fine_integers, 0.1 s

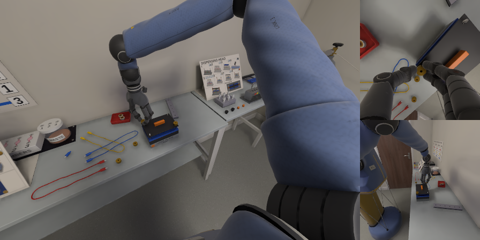R 709 -61 120, 0 -1 -100, -73 -69 1, 13, tips 0 -18 176, 15 15 177, -15 19 178. Base. Camera 134 -38 593, 69 -29 -66, -39 -92 0
70887,-6101,12020,28786,-12424,-16,1274,0,-1834,17635,1517,1516,17706,-1517,1865,17832,0,0,0

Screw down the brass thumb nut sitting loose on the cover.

70827,-6088,11962,25950,-17608,-51,52,0,-1014,17331,1517,1129,17580,-1517,967,17525,-1,11,2
